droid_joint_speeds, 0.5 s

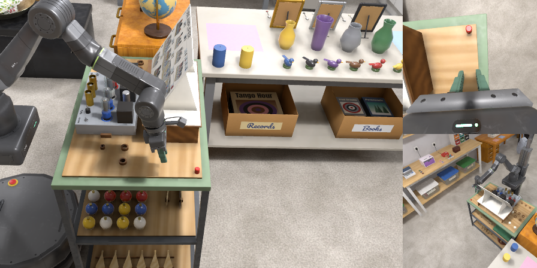R joints 12 52 64 3 53 -15, 684 -191 87, 20 1 -98, 2 -100 0, 28. Torso joints 429. Base. Camera 713 -1134 1068, 7 73 -68, 100 -3 7

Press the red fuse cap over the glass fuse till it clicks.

[-0.03, 0.41, -0.71, 0.01, 0.20, 0.04, 0.75, 0.000, 0.000, 0.000, 0.000]
